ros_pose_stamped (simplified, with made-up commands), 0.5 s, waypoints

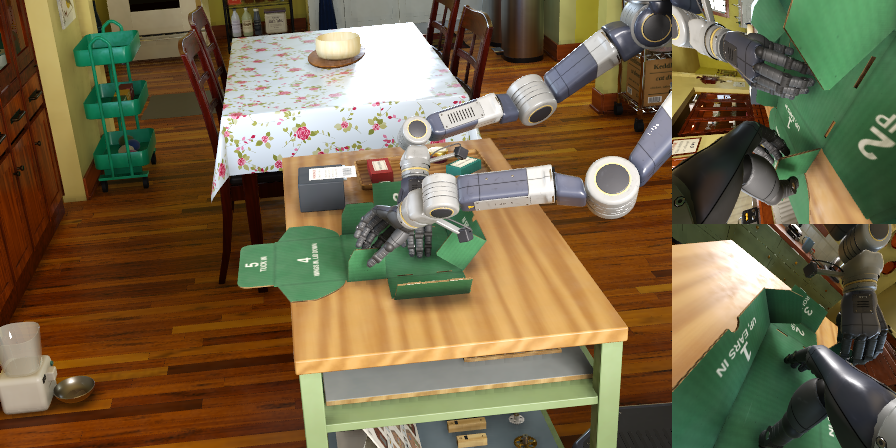R 612 -3 15, 1 3 -100, 9 100 3, 96, tips 15 -12 122, 21 105 124, 4 106 125, -12 106 121, -28 104 102. L 733 138 57, 67 2 -74, -3 100 0, 32, tips 15 -23 124, 21 -70 125, 4 -70 125, -12 -71 122, -28 -73 109. Base. Camera 778 1797 866, 1 -91 -40, -100 2 -7
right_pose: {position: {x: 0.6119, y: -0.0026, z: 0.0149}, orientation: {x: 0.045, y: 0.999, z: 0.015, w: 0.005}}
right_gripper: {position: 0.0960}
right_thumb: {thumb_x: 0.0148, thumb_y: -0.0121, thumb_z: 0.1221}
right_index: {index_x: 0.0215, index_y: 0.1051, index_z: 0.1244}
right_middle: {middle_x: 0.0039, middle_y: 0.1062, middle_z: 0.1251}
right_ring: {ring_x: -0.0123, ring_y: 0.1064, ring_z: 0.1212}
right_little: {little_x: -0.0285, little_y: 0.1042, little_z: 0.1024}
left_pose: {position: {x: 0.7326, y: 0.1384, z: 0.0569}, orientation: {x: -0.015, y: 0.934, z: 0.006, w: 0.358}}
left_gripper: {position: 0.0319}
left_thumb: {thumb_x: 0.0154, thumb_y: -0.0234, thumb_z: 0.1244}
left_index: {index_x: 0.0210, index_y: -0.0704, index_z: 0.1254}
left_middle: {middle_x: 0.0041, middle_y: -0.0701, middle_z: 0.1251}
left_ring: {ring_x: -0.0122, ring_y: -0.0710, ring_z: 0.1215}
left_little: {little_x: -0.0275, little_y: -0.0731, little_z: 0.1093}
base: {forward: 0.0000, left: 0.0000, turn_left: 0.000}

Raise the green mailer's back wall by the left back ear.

right_pose: {position: {x: 0.6103, y: -0.0044, z: 0.0028}, orientation: {x: 0.048, y: 0.999, z: 0.007, w: 0.000}}
right_gripper: {position: 0.0885}
right_thumb: {thumb_x: 0.0138, thumb_y: -0.0071, thumb_z: 0.1241}
right_index: {index_x: 0.0215, index_y: 0.1063, index_z: 0.1243}
right_middle: {middle_x: 0.0020, middle_y: 0.1030, middle_z: 0.1265}
right_ring: {ring_x: -0.0122, ring_y: 0.1062, ring_z: 0.1213}
right_little: {little_x: -0.0283, little_y: 0.1038, little_z: 0.1025}
left_pose: {position: {x: 0.7338, y: 0.1385, z: 0.0555}, orientation: {x: -0.015, y: 0.934, z: 0.005, w: 0.357}}
left_gripper: {position: 0.0000}
left_thumb: {thumb_x: 0.0207, thumb_y: -0.0611, thumb_z: 0.1126}
left_index: {index_x: 0.0211, index_y: -0.0503, index_z: 0.1201}
left_ring: {ring_x: -0.0122, ring_y: -0.0709, ring_z: 0.1215}
left_little: {little_x: -0.0273, little_y: -0.0736, little_z: 0.1093}
base: {forward: 0.0001, left: -0.0002, turn_left: 0.000}
